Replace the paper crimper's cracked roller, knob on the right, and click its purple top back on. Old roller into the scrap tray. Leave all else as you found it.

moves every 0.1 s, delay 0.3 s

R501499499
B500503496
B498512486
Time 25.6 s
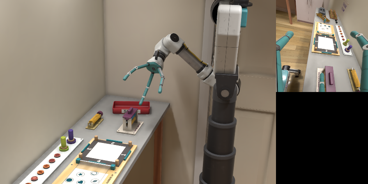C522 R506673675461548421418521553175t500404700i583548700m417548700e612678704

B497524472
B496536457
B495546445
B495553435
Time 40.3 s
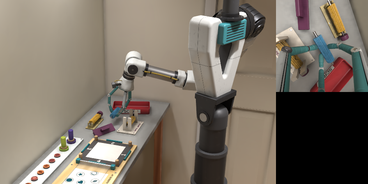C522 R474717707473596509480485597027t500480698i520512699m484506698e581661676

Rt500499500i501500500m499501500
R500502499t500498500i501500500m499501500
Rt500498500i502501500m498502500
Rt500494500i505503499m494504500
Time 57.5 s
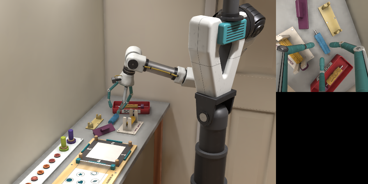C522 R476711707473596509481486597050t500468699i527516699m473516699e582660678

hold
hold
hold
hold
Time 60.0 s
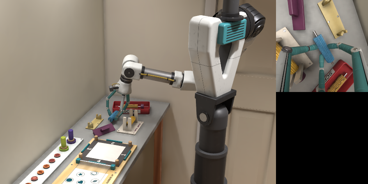C522 R474716707472596509482485597029t500481698i521513699m483508698e582661676

R540470467503500511500
R542485465503499510500i485490495m510497497
R539495468502499509500m510498497
R530503475502499506500
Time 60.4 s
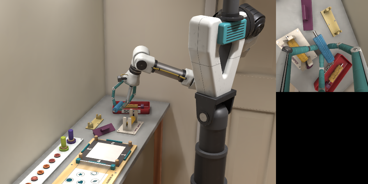C522 R483702700462592512483480597027t500481698i521512699m484508698e596664675

R520506483501500504500
R510505490
hold
R501500497
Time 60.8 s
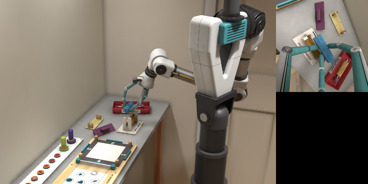C522 R494702692454588514485476596027t500481698i521512699m485508698e612667669

hold
hold
Rm510499497
R500501499
R500505499501500500500
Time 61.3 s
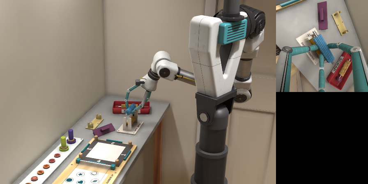C522 R495703691454587514485476596027t500481698i521512699m485508698e614668668

R500509499
R500511499e507499500
R500511499
R500511500
R500512499i485490495m511500497
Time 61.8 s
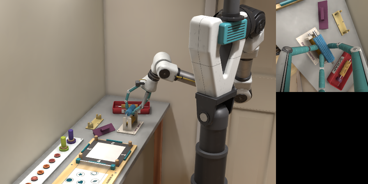C522 R495704691454587515485476596027t500482698i521512699m485508698e614668668

R500512499
R500512498t500503499i492495498m505500499
R500510498t500499500i499500500m500499500
R500507498i501500500m499500500
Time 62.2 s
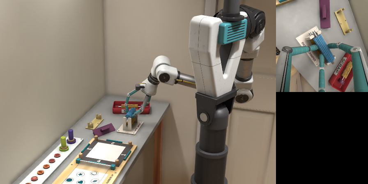C522 R495709691454587515485476596027t500482698i521512699m485508698e616668667

Rt500498500i501501500m498501500
R500501499t500498500i501501500m498502500
Rt500497500i502501500m498502500
Rt500493500i505503499m493505500
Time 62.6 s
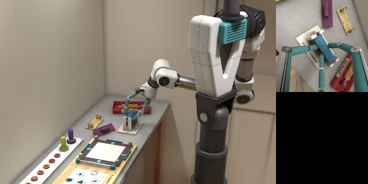C522 R495712691454587515485476596030t500480698i523513700m484508699e616668666

Rt500493501i503502500m493505501
Rt500494501i501501500m494504501
R500498498
R503492497
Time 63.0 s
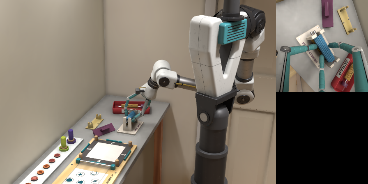C522 R495713691454587515485476596038t500476698i525514700m480511699e616668666

R507484496
R511475495
R511468493501501501500t500502500i497498500m503499500
R503461490502506503500t500504500i495497500m505498500
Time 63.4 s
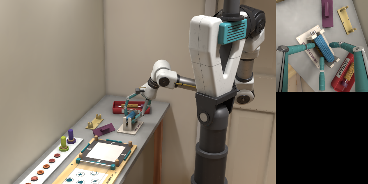C522 R495712690454587515485476596047t500470699i527515700m474514700e617668666

R491458485503511505500t500504500i495497500e485507490
R475463477504515507500t500504500i496498500m503498500e468514480
R462475470505517507500t500503500i495497499m505497499e456517470
R453492465506518508500t500501500i499499500m501499500e452518460
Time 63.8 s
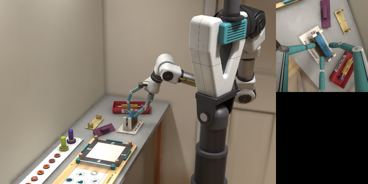C522 R498703689453587517487475596042t500472699i524514700m477514700e618668666

R449507463506519508500t500501500e454516454
R453524465506519509500e465513452
R459537469506519509500e475510454
R469544475506517508500e484507460
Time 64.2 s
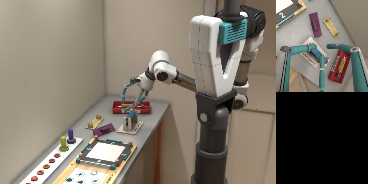C522 R485694680450581531509469595032t500476699i519511699m481511699e601674653

R476544480505514507500e488504468
R484535486504510506500
R489525490502507504500
R494514494
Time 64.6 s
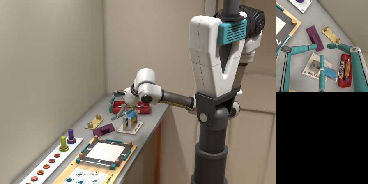C522 R472706672452574547532465588033t500477699i520511700m481511699e593677639

hold
hold
R500499499
hold
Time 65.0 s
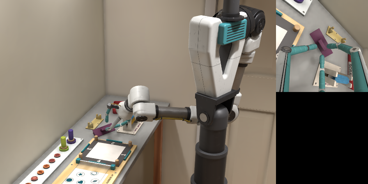C522 R469714669453571553541464584033t500477699i520511700m481511699e591677635

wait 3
R500499500
hold
hold
R496505504
R492511508
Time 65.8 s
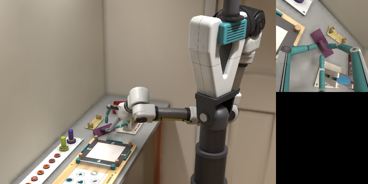C522 R469714670453571553541465584033t500477699i520511700m481511699e591677635

R489515512
R489515512t500502500i497499500m502499500
R492513509t500507500i492496500m507496500
R494509506t500511500i490494500m510494500
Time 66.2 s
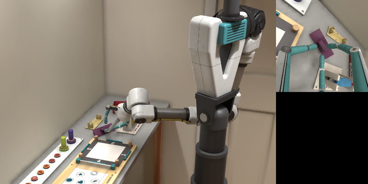C522 R466717672453571553541465584033t500477699i520511700m481511699e590677636

R496505503t500510500i495497500m504497500
Rt500504501i500500499m505497500
Rt500501499i495497498m503498499
R500500500500501500500t500504498i489493496m508496497
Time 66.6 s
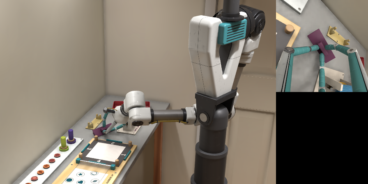C522 R464721675453571553541465584016t500486699i514508700m487507700e588677637

Rt500508496i483490494m512494495
Rt500509497i483490494m513494495
Rm512496496
Ri484491494
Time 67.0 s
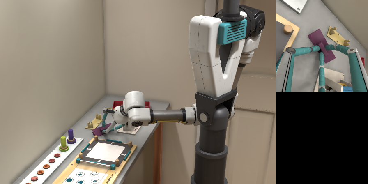C522 R464721675453571553541465584013t500487699i514508699m490505699e588677637

R500500498m511495495
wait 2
R501491498500499500500e501500505
R502480500499498498500e500499508
R508462505496494493500e497497517
R514450511491489486500t500504498i490492496m508501498e490494526
R521443516487483480500t500505498i489491496e483490536
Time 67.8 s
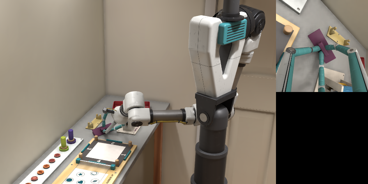C522 R464721675453571553541465584010t500489698i513508699m492502698e588677637

R527443520485480477500t500506498i488490495m510500497e477485542
R535453524484478475500t500508498i486489495m511499497
R541465527484477475500i485489494m512499496
R546479529484478475500
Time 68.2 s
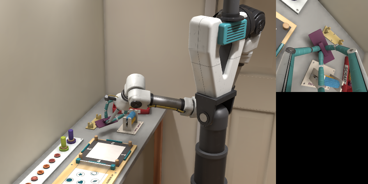C522 R469706678459582540525468592011t500489698i513508700m491502698e584674648

R546489529485480477500e495482541
R538496524488485482500e501483539
R528500518491489487500e507484538
R516501509495494492500t500506498i487490495m510500497e507488528
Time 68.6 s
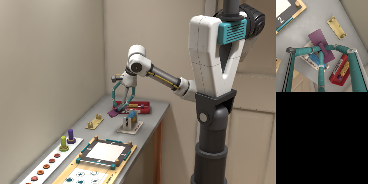C522 R484696686477596515493483598010t500489698i513508700m492502698e579668662

R508500504t500504499i489491496m508502499
hold
Rm507501498
Ri487493495m506498497
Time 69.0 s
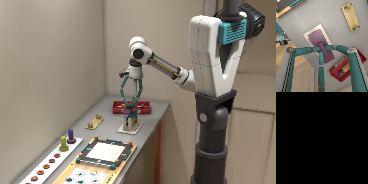C522 R493696691490599504480494598010t500489698i513508700m492502698e581665670

hold
R499502497501501501500
R499506495504502501500
R499510494505502502500i489492496m508500498
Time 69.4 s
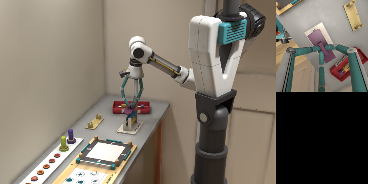C522 R494697692491600503479495598011t500489699i513508700m492502698e581664672

R500511496
R500510498
R501507499
R501507500499500500500t500505498i488490495m509499497
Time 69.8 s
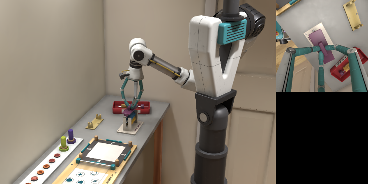C522 R494699691490599507481491598011t500489699i513508700m491502698e583665670

R501509500498500500500t500506498i487489495m510499497
R501509500497500500500t500507497i485489494m512498496
Rt500507498m511500497
hold
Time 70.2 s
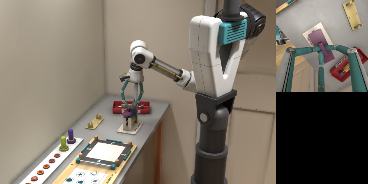C522 R494700691488599508482490598010t500489698i513508699m492501697e584665670

hold
R501503499
R501500499
R501497499501498499500
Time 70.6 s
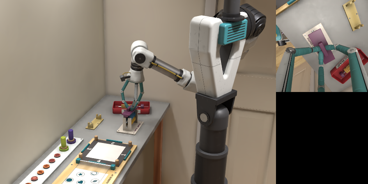C522 R494700691487599506482492598009t500490697i513508699m493501697e584665670

R501496498502496500500m511502497
R501496498504494501500
R500497497504493502500t500504499i487489496m509503498
R500497498t500502499i489490496m507504499
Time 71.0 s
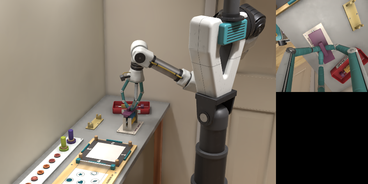C522 R494700691488599505481492598009t500490698i513508699m493501697e584665670

hold
Rt500503499i487493495m505499498
hold
hold
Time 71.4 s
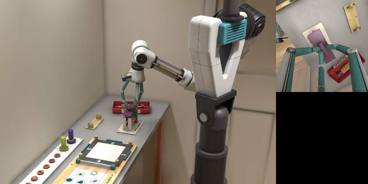C522 R494699691486599509474488596010t500490698i514508700m493502698e586665671

R501499498501502501500
R501499497502505503500i490492496m507501498
R501499497502507503500
R501499497502508503500
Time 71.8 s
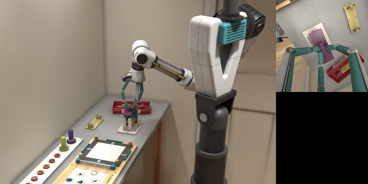C522 R494699691486599509474488596010t500489698i513509699m492500698e586665671

R501500498
R500502499
R500504499
R500505499i490491496m507502498
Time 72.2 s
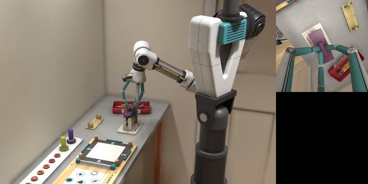C522 R494699691483598512482485597010t500489698i513508699m492500697e588667669

hold
Rt500505498i488490496m508502498
Rt500506498i487489495m510501497
Rt500507498i485488494m511500497
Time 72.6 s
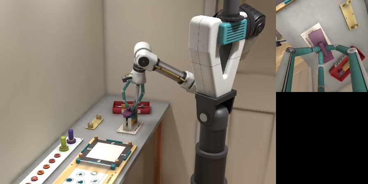C522 R494700691483598512483485597010t500489698i513508699m492500697e588667669

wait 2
R500501498500500500500t500503499i492494497m506500498
R500499498t500499500i500500501m500500501
Ri501500500m499501500
Rt500498500i501500500m498501500
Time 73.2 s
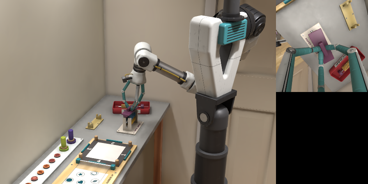C522 R494700691483598512483485597009t500491697i513508700m493500697e588667668

Rt500498500i501500499m498501499
Rt500497500i502501500m497501500
Rt500497500i502501500m498501500
Ri501500500m497503501
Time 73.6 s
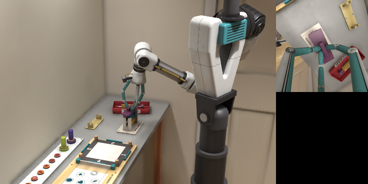C522 R494700691483598512483485597013t500489697i515510700m491501697e588667668

Rt500494501i503501499m493507501
Rt500493502i502501500m493507502
Ri502501500m494505502
Rt500497501m497503501
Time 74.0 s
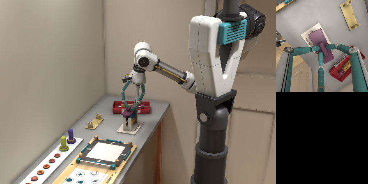C522 R494700691483598512483485597018t500485697i517510700m488504697e588667668

R499499499499501499500
R499499499496504499500t500499500
R498499499494506498500m500501500
R498499499493507498500
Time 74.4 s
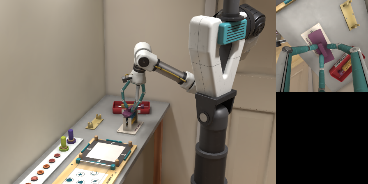C522 R494700691483598512483485597030t500479699i519511700m481510699e588667668

R498498499494506498500
hold
hold
hold
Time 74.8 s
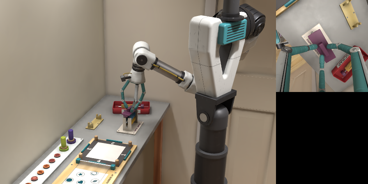C522 R494700690485599507489492599031t500478699i519511700m481511699e585667667

R499500500500498499500t500502500i497498500m502499500
R499501501499497499500t500508500i496497500m507496500
R498502501499496498500t500505500i496497500m508495500
R499501501498496498500t500505500i495497500m504498500
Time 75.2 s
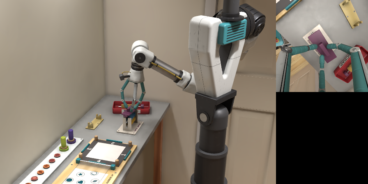C522 R494700690486599505491494599031t500478699i519511700m481511699e584667667

R499500500t500504500i495498500m503498500
Rt500501499i498499499
Rt500504498i493496497m507496497
Rt500504498
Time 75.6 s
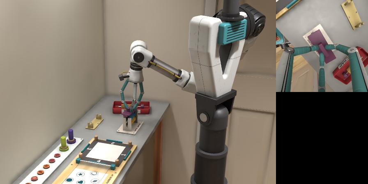C522 R493701691488599502487496599017t500485700i514508700m487507699e582666669

Rt500505499m507497498
Rt500503499i494497498m505498499
Ri495497498m504499499
Rt500502500
R500499499500499500500
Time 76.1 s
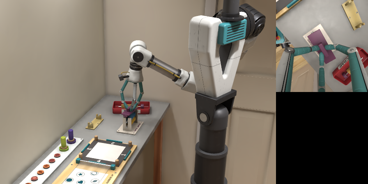C522 R493701691489599502486496599014t500487698i514508699m489505699e582666669

R501498498500497500500
R501498498501495500500e505497508
R502498497501494500500i495498499e508495512
R502498497502494500500e508493514
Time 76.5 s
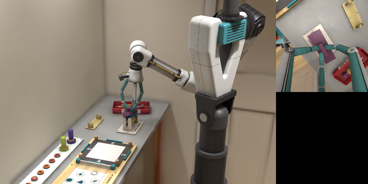C522 R493701691489599502486496599015t500486699i514508699m489505699e582666669

R501499497504496499500e507493513
R500501496505498498500i494497498
R499502496507500498500
R499501496
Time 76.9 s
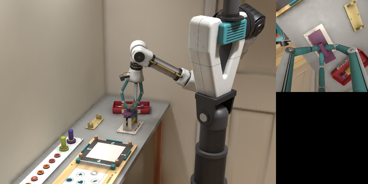C522 R494701691489599503479495598015t500487699i514508700m489505699e585664673

R499500497504500499500
R500499498
hold
hold
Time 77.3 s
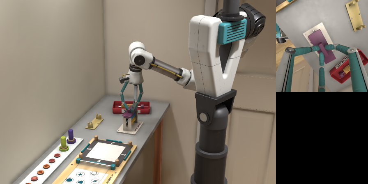C522 R494702690490599509479489597015t500487699i514508699m489505699e585664673

R500500499499500499500
R500500500
R500501501498500499500i495497498
R500501501
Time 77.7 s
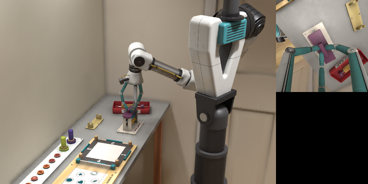C522 R494702690491599510478488597015t500487699i514508699m489505699e584663673

R501502500498500500500
R501503499498500501500
hold
R500501499
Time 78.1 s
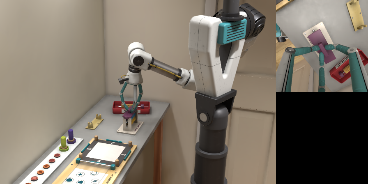C522 R494702691492599508478490597015t500487699i514508699m489505699e584663673

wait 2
R500503499t500503499i494497499m505499499
R500507499
R500512499i494497498
R500515499t500503499i493496497m506497498e506501502
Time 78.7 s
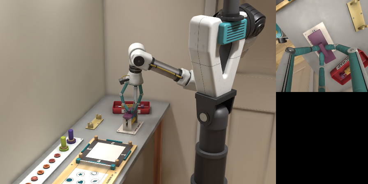C522 R494703691491599506478492597015t500487699i514508699m489505699e585663673

R500518499i492495497
R500521500t500504499i491495497m507496498
R500521500t500504500
R500520500
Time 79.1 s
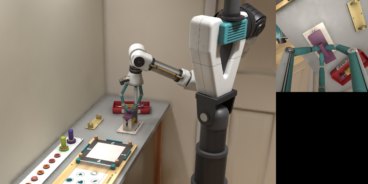C522 R494704691490599507478491597014t500488697i514508699m490506698e585663674

R500515500
R500510500
R500505500
R500500500
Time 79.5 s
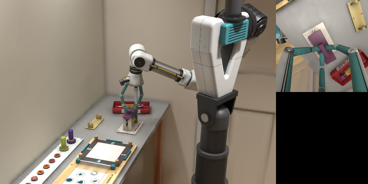C522 R494704691490599507478491597013t500488697i514509699m490506697e585663674

R500498499
R500496499m507497498
R500496499500500500500
Ri493496498m505500499
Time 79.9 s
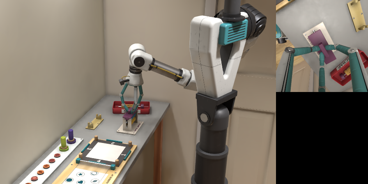C522 R494704691491599506478492597013t500488698i514508699m490505698e585663674

hold
hold
Rt500502499i496498499m503500499
R500495499t500500499i500500499m501500500
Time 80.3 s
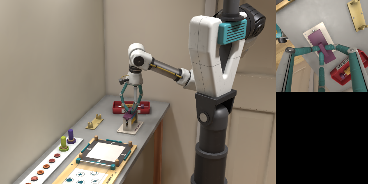C522 R494704691491599506478493597013t500487698i514508699m490504699e585663674

R500487499t500499500i501500500m499500500e501493510
R501478498501500501500t500498500i501501499m499501499e503488519
R504467498502500506500t500498500i502501500m498502499e516484529
R508459497503500512500t500498500i503502500m498502500e531482533
R513454495504500520500t500491501i507504501m491506501e548484530
